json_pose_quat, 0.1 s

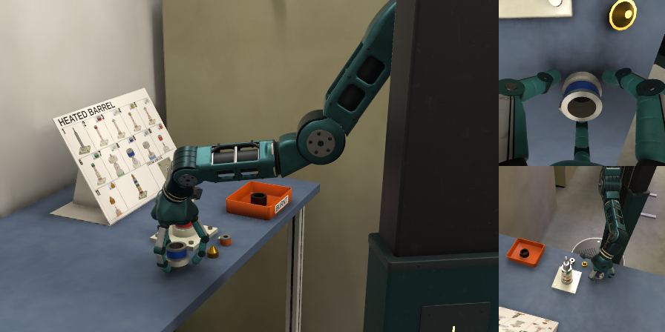R 234 443 25, 0 0 -100, -89 -45 0, 63, tips 0 -40 153, 34 20 153, -35 20 153. Base. Camera -1011 436 652, 94 -11 -32, -12 -99 0
{"arm": {"position": [0.234, 0.443, 0.025], "rotation": [0.001, 0.851, -0.525, 0.002], "gripper": 0.063, "thumb": [0.000, -0.040, 0.153], "index": [0.034, 0.020, 0.153], "middle": [-0.035, 0.020, 0.153]}, "base": [0.000, 0.000, 0.000]}

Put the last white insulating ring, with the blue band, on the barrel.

{"arm": {"rotation": [0.000, 0.851, -0.525, 0.002], "gripper": 0.062, "thumb": [0.000, -0.038, 0.153], "index": [0.033, 0.019, 0.153], "middle": [-0.034, 0.020, 0.152]}}
